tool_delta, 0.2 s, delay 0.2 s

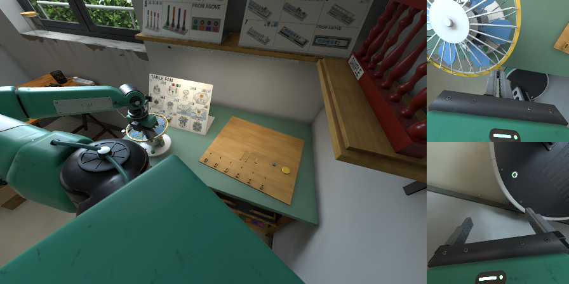R 120 1036 -388, -1 100 1, -8 -1 100, 110. L -289 506 477, 0 100 1, 94 0 -35, 7. Base. Head 46 49. Camera 1471, 0 75 66, 100 0 0

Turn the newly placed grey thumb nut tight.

R500500500 L500500504500501605502 B500500500 E499500
